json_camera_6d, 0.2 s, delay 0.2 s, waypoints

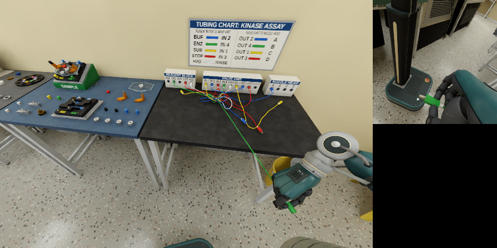R 307 252 420, 13 87 48, -98 19 -9, 1, tips 18 35 107, 19 57 106, 6 45 62, -10 43 55, -22 42 50. Base. Head -12 46. Camera 532, 0 -69 -72
{"arm": {"position": [0.307, 0.252, 0.420], "rotation": [0.169, 0.462, -0.870, -0.977, 0.193, -0.088], "gripper": 0.001, "thumb": [0.018, 0.035, 0.107], "index": [0.019, 0.057, 0.106], "middle": [0.006, 0.045, 0.062], "ring": [-0.010, 0.043, 0.055], "little": [-0.022, 0.042, 0.050]}, "base": [0.000, 0.000, 0.000], "head": [-0.202, 0.804]}

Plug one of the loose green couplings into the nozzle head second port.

{"arm": {"position": [0.308, 0.255, 0.416], "rotation": [0.169, 0.461, -0.871, -0.977, 0.193, -0.087], "gripper": 0.000, "thumb": [0.020, 0.048, 0.101], "index": [0.021, 0.046, 0.101], "middle": [0.006, 0.045, 0.062], "ring": [-0.010, 0.044, 0.055], "little": [-0.022, 0.041, 0.051]}, "base": [0.000, 0.000, -0.001], "head": [-0.208, 0.804]}
